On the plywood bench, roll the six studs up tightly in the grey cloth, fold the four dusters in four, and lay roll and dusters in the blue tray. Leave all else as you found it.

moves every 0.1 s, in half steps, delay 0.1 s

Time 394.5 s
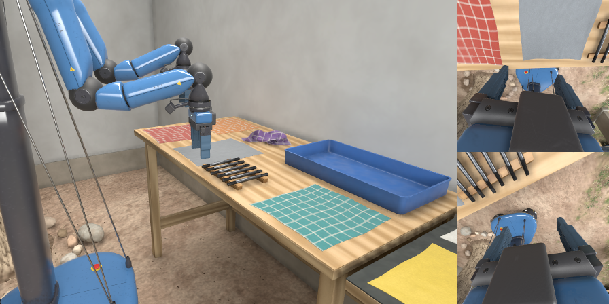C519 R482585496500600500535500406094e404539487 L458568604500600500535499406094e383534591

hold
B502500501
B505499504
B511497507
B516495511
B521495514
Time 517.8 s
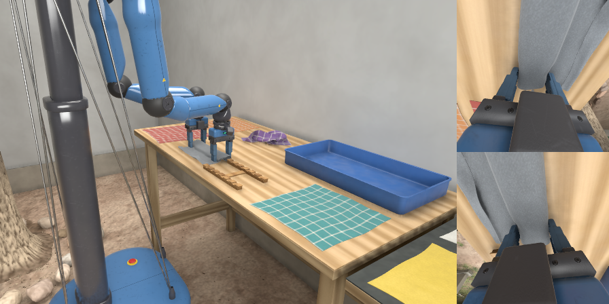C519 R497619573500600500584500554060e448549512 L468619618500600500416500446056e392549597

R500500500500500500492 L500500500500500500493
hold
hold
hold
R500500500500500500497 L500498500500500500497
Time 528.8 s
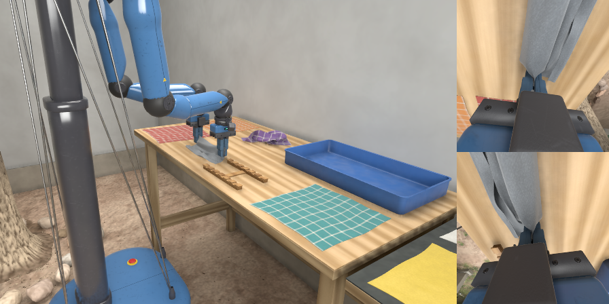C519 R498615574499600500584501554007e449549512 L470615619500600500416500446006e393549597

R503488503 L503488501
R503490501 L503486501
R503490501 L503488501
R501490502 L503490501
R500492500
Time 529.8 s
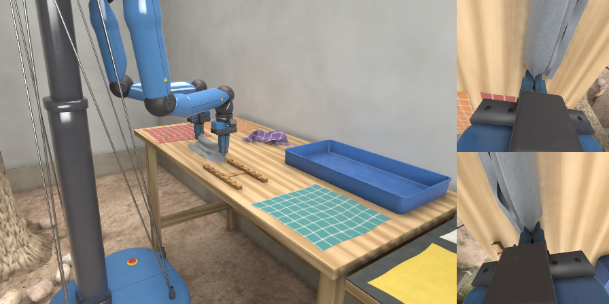C519 R499612575499600500584501554007e449549513 L471611619500600500416500446006e394549597

hold
L497498499
hold
hold
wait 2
R500496500 L500498500
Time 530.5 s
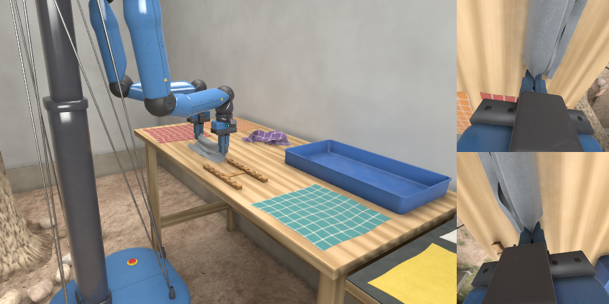C519 R499612575499600500584501554007e449549513 L470611619500600500416500446006e394549597

R503492503 L503494501
R506488504 L508490503
R511486504 L511488506
R514486507 L514486507
R517484508 L516484506
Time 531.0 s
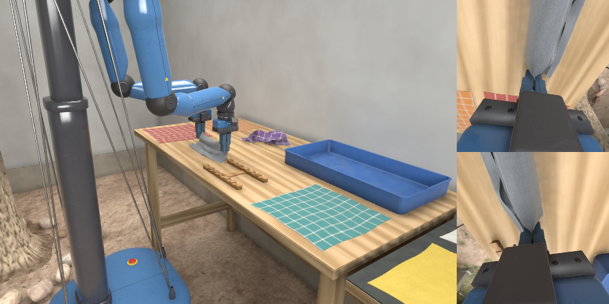C519 R501610576500600500584500554007e450548514 L472610620500600500416500446006e395549598

R518482505 L517484508
R518482507 L519482509
R521482508 L521482508
R521482508 L523482507
R521482508 L520482506
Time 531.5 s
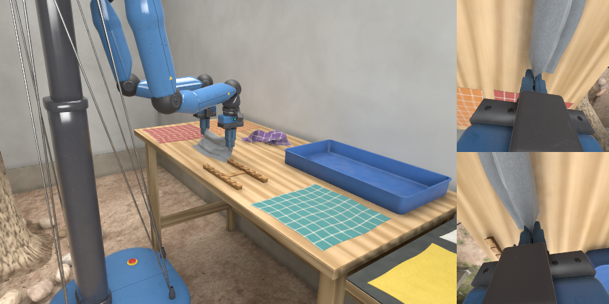C519 R507606578499600500584501554007e454548518 L478606622500600500416500446006e401548599

R521482508 L520482506
R520484506 L520484506
R521486504 L519488505
R522486501 L521488504
R524486500 L524490500
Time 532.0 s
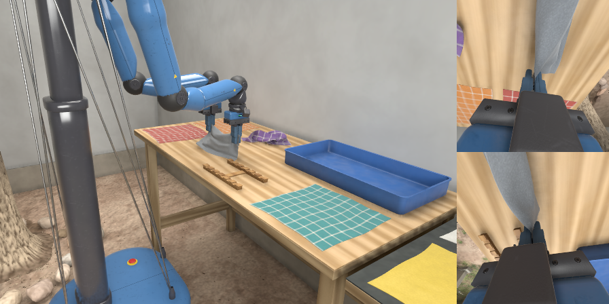C519 R513603580499600500584501554007e458546521 L484602624500600500416500446006e407546601

R529486501 L528490499
R530488498 L529488496
R531488495 L531488495
R532486493 L533488494
R532488493 L534488492
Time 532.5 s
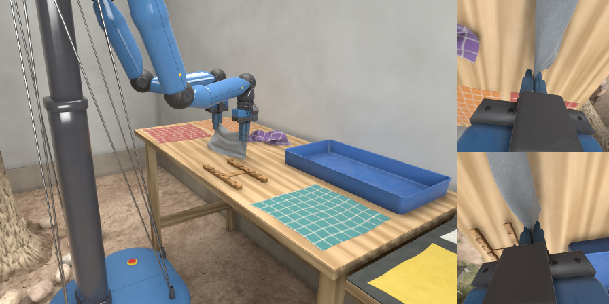C519 R520600580499600500584501554007e463545524 L491600624499600500416500446006e414544603

R534488492 L534488492
R533488490 L534490492
R533490490 L533492490
R533492490 L533492490
R531492491 L531492491
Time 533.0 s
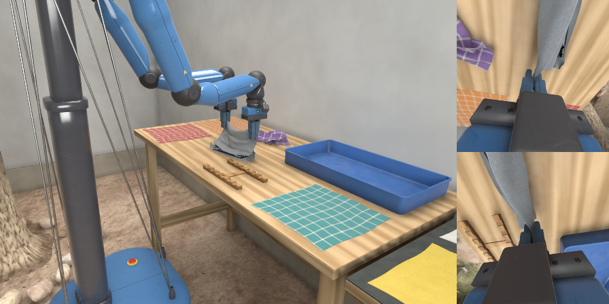C519 R530597577499600500584501554007e468542526 L501597621499600500416500446006e423540603

R531492491 L531492491
R528494490 L530492489
R526494491 L528492490
R526494491 L525494491
R522494490 L520494491
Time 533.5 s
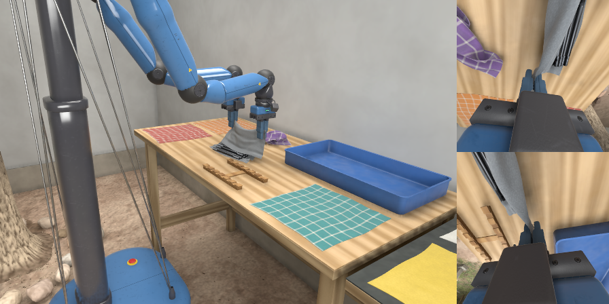C519 R538596574499600500584501554007e474540527 L510596619499600500416499446006e431536603

R518494492 L518496492
R515496494 L515496494
R507498497 L507498497
R502498499
hold
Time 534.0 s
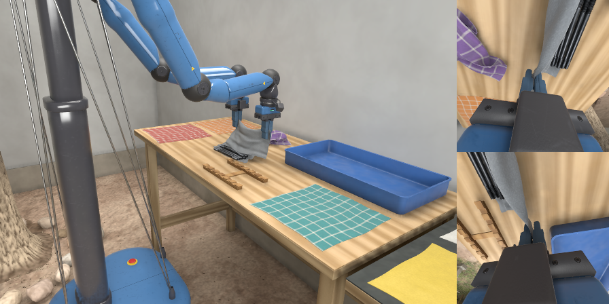C519 R542595573499600500584501554007e477539528 L513595617500600500416500446006e435533603

hold
hold
hold
hold
hold
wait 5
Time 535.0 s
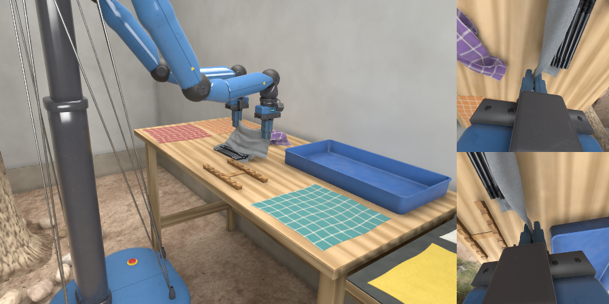C519 R542595573499600500584501554007e477539528 L513595617500600500416500446006e435533603

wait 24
R501502502501500497500 L502502504501500497500
R502506505 L501506506
R502508510501500497500 L502508510501500497500
R504510514503500497500 L503510512503500497500
R504514514503500497500 L502514514503500497500
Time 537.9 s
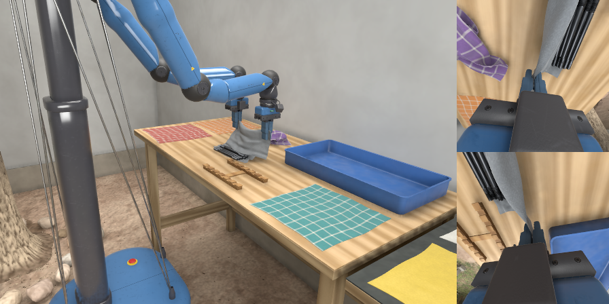C519 R543597574501600500584499554007e477539528 L514596618501600501416501446006e434533604

R504516514503500497500 L503516516503500497500
R502516514502500495500 L503516516502500495500
R503518516504500494500 L505518515504500494500
R503518516504500494500 L503520516504500494500
R504518514503500497500 L504518514502500495500
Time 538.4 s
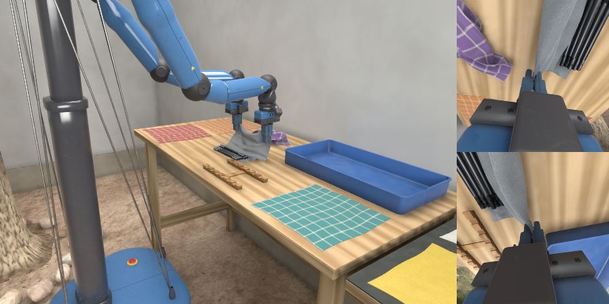C519 R544601578505600503584494554006e476539529 L515601623505600504416506446006e434533605

R503518512503500497500 L503518512503500497500
R503520512503500497500 L505518511503500497500
R504520509502500495500 L504518509503500497500
R503520507502500495500 L502518510503500497500
R502522505503500497500 L502520510502500495500
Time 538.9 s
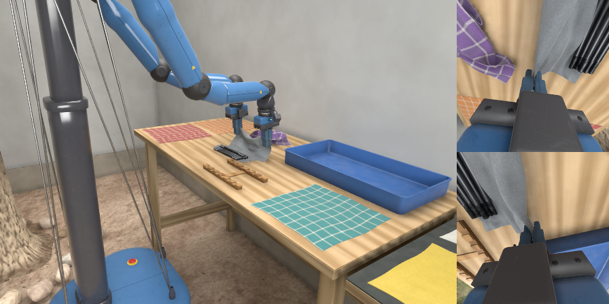C519 R545607582509599505583489554007e477538530 L516607626509599506416511446006e434533605

R503522507503500497500 L503522507502500495500
R503522507503500497500 L502524505503500497500
R503522507503500497500 L503524507503500497500
R502522505503500497500 L502522505503500497500
R502520505503500497500 L502518505503500497500
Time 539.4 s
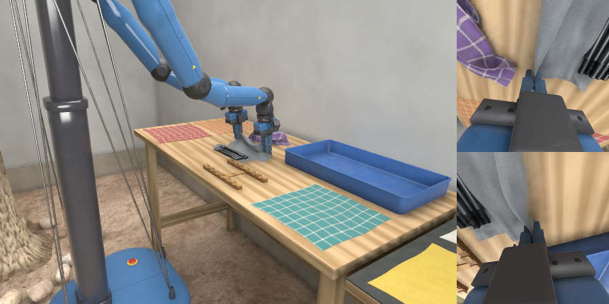C519 R546613584512599508583485554007e477538531 L517613628513599508417515447006e434533606

R502514504 L502514504501500497500
R501510502501500497500 L502510504
R501506502 L501506502
hold
hold
